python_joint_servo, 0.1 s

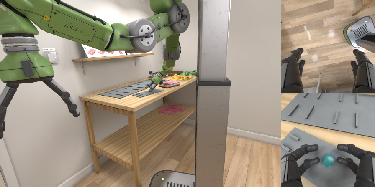R joints 77 -44 69 51 66 -79 27, 311 -478 22, 66 -6 -75, -9 -100 0, 43, tips 19 -30 131, 18 29 131, -18 29 131, -18 -29 131. L joints 56 -30 88 52 124 142 124, 290 510 194, 0 0 -100, -56 -83 0, 126, tips 18 74 147, 18 -74 147, -18 -74 147, -18 74 147. Torso joints 794. Base. Camera -43 743 324, 32 -91 -25, -95 -31 -7
right.servo_j([1.336, -0.762, 1.197, 0.883, 1.150, -1.384, 0.463])
right.gripper.move(0.043)
right.move_thumb(0.019, -0.030, 0.131)
right.move_index(0.018, 0.029, 0.131)
right.move_middle(-0.018, 0.029, 0.131)
right.move_ring(-0.018, -0.029, 0.131)
left.servo_j([0.981, -0.523, 1.529, 0.916, 2.170, 2.486, 2.159])
left.gripper.move(0.126)
left.move_thumb(0.018, 0.074, 0.147)
left.move_index(0.018, -0.074, 0.147)
left.move_middle(-0.018, -0.074, 0.147)
left.move_ring(-0.018, 0.074, 0.147)
torso.move(0.794)
base.move(0.000, 0.000, 0.000)

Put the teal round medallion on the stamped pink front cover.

right.servo_j([1.337, -0.749, 1.183, 0.874, 1.149, -1.372, 0.450])
right.gripper.move(0.042)
right.move_thumb(0.019, -0.029, 0.131)
